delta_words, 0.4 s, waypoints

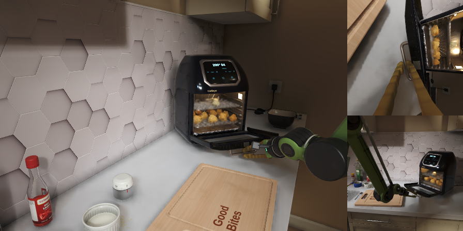R 287 397 830, -27 51 82, -16 -86 48, 4. Camera 444, 0 29 96, 100 0 0

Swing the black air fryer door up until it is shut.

R left 1 up 24 away 2 tipaway 3 tipleft 1 open 22
